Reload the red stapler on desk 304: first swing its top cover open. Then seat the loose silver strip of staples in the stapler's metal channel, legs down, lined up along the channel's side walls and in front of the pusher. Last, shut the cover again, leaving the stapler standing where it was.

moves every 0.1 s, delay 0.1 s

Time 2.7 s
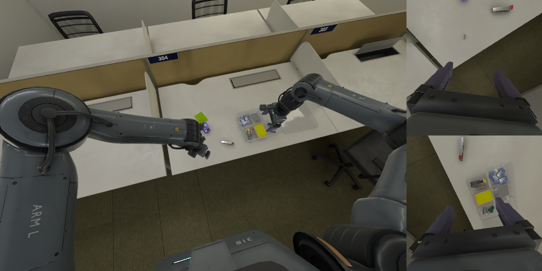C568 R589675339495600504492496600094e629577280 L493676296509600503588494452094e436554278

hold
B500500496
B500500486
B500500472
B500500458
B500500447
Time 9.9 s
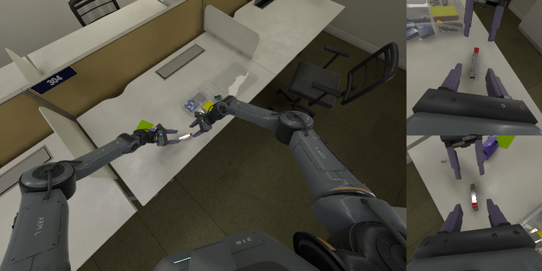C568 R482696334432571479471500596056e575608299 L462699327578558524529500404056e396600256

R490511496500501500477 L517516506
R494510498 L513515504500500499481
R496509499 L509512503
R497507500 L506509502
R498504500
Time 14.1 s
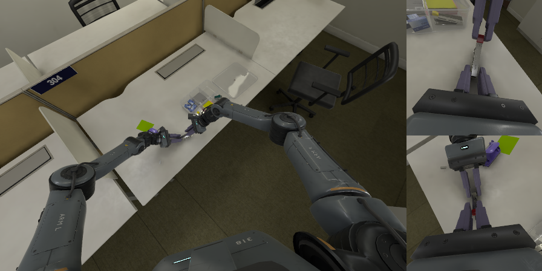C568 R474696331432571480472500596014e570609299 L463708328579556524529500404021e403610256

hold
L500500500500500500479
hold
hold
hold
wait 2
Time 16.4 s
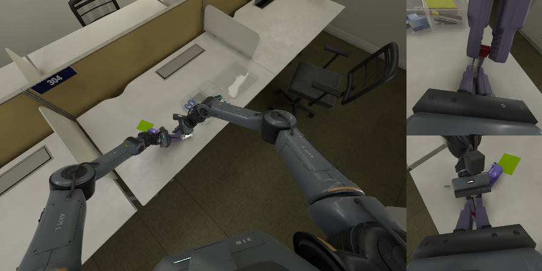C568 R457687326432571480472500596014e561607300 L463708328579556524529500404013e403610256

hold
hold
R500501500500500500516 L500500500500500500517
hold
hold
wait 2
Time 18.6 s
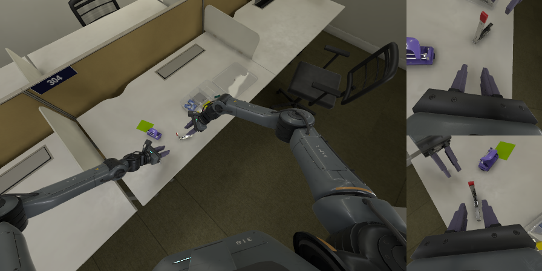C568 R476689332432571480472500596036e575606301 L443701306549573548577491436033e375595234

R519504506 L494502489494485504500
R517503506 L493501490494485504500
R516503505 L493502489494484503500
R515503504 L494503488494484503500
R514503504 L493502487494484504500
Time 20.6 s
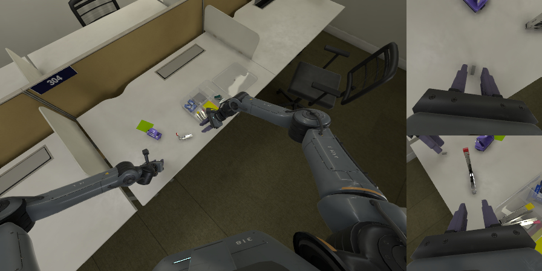C568 R498693338432571480472500596036e585604299 L433706290497591542600500507033e376598234

L499509502500502500500
L500505501
hold
hold
L499499500500500500487
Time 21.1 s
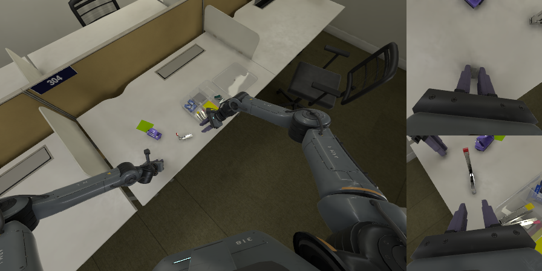C568 R498693338432571480472500596036e585604299 L433709291498591542600500504020e377599234

hold
L500500500
hold
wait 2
L501490498e497492501
L503481496500501501500
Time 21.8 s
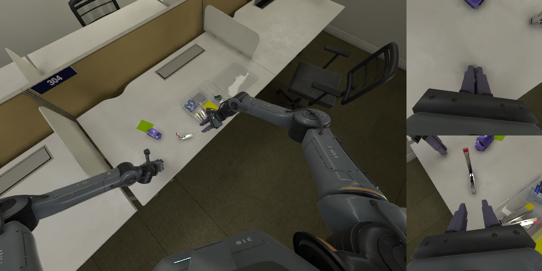C568 R498693338432571480472500596036e585604299 L433709291498591542600500504009e377599234

L505482500500506503500
L508488505500511505500
L510493510501514507500
L510497514501515508500
L509499515500515508500
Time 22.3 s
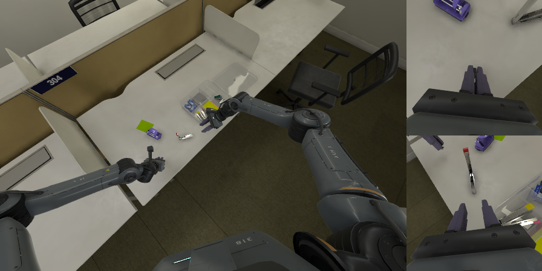C568 R498693338432571480472500596036e585604299 L437701293498590543599509486009e377595237

L509498515500515507500
L510498515501515507500
L510499514501516508500
L510499514501516508500
R500500500 L510498514500515508500
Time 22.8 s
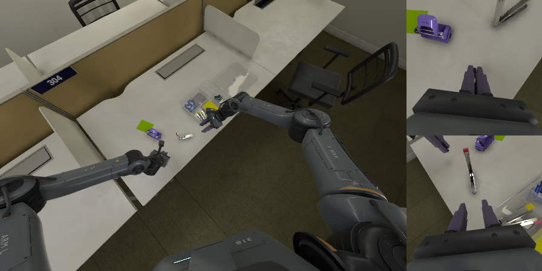C568 R498693338432571480472500596036e585604299 L442701302498589545588524458009e383594247

L510498515500515508500
L512498515501515507500
L519498516501514507500
L528498517501513506500
L537498519500512506500e532500526
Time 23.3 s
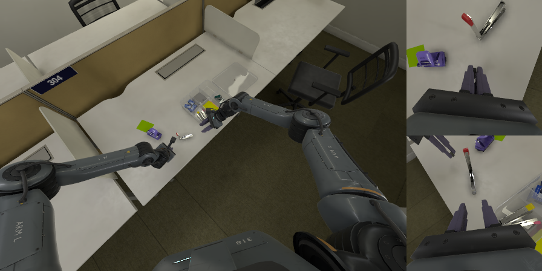C568 R497693338432571480472500596036e585604299 L451700310498588547568536436009e391592256

L540497520500512506500e537499527
L540496522501512506500
L536496522501512506500
L530495523500512506500
L523495525501512506500
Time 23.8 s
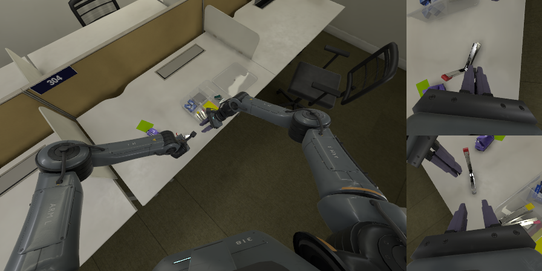C568 R498693338432571480472500596036e585604299 L472698322499588548547543423009e411592269

L515499522501510505500
L508506516500507504500
L503510509
L500510505500501500500
L499506502
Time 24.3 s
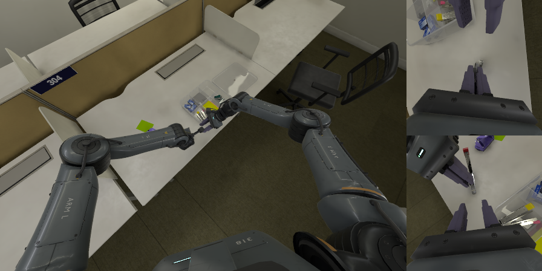C568 R498693338432571480472500596036e585604299 L478700331499587549533546418009e422592273

hold
L500500500
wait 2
L500502500
L501504500
L501504500
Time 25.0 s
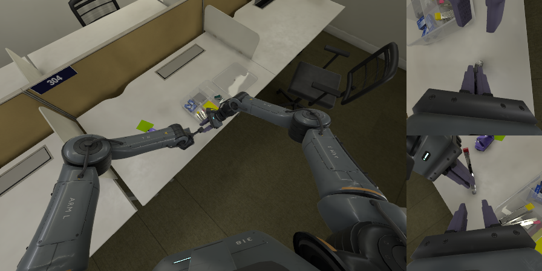C568 R498693338432571480472500596036e585604299 L477701332500587549533546418009e423593273

L501503500
L500502500
L500501499
L500501499497500499500
L500500499494501498500
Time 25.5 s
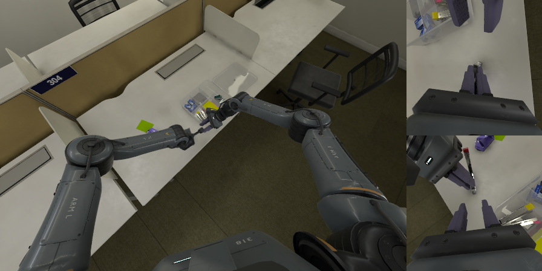C568 R498693338432571480472500596036e585604299 L478703331500587549533546418009e424594273

L500499500492502498500
L500500501490502497500
L500500501490502497500
L500500500490502497500
L500500501489502497500
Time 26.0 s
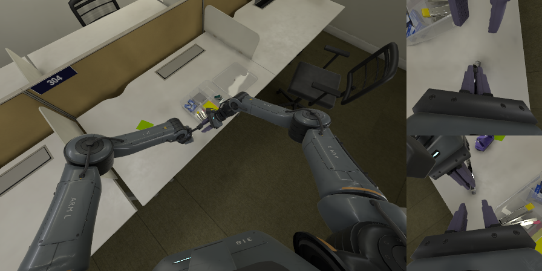C568 R498693338432571480472500596036e585604299 L478703331505594534532531410009e424593274

L500500501489502497500
L500501501489502497500
L500502500490501497500
L500502500491502497500
L500501501491502497500
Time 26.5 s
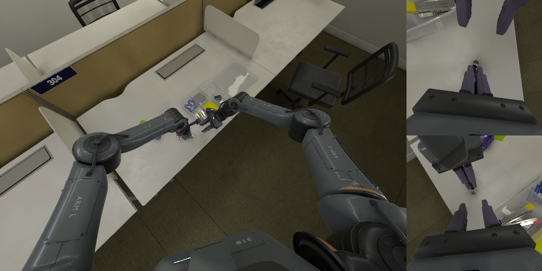C568 R498693338432571480472500596036e585604299 L478703332512598514530510405009e430593275

L500501501494501498500
L500501501497500499500
hold
hold
hold
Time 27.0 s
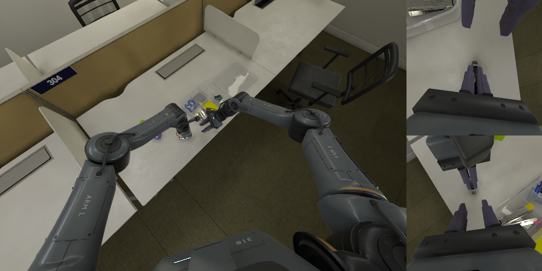C568 R498693338432571480472500596036e585604299 L478704332515599504529500404009e435594275

hold
hold
L500500501500500500509
hold
hold
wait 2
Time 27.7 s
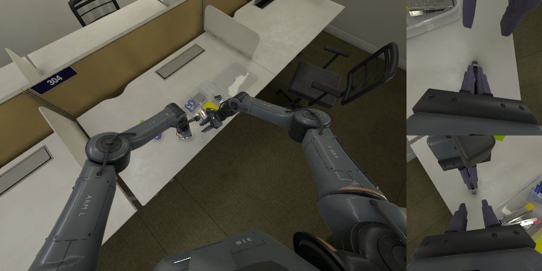C568 R498693338432571480472500596036e585604299 L478704332515599504529500404013e435594275

hold
L499494498500500500506
L497484496
L494477489501500497506
L494475477502500492500
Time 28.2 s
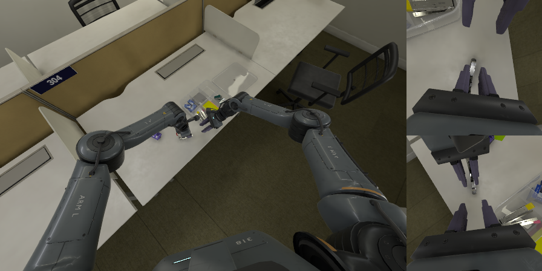C568 R498693338432571480472500596036e585604299 L477699331516599505528500404029e432592276

R494499497500500499500 L491476469503500487511
R484497494501500496500 L486478468504500485500
R474495492502499494500 L478483472505500485500
R467493491503499492500 L470488480504500485500
R466493490503500492500 L467493486503501486500
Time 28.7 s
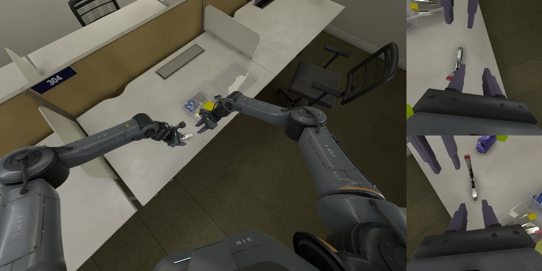C568 R489691336437576481471500596036e581603301 L468687316539591512529501404041e398587263

R470494491502500492500 L470495491503500488500
R476495493502500493500 L476497492503500490500
R480496494502500495500 L481498494502500492500
R488497496501500497500 L488498496501500495500
R495498499 L495499499
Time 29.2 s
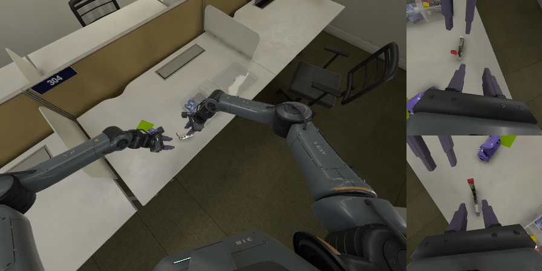C568 R475688331447584484471500596036e569600303 L454685311556582516529500404041e381588247

hold
hold
hold
R491500497500500500494
R482500495500500500490
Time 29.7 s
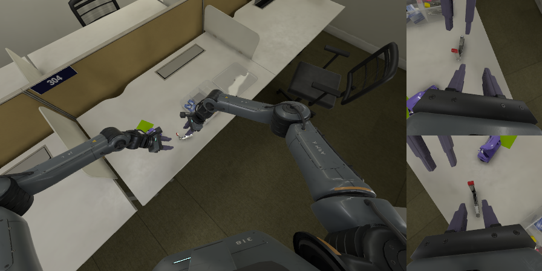C568 R474688331448584484471500596036e568600303 L454685311556581516528500404041e380588245

R476500493
R476500493
R479500494
R482500495
R486500496
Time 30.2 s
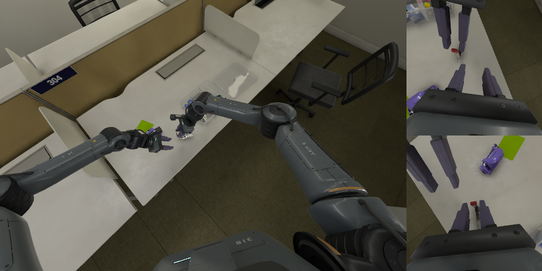C568 R462688328448584484471500596026e558601303 L454685311556581516528500404041e380588245

R490500497
R496500498
R499500499
L500500500
R500500500500500500486
hold
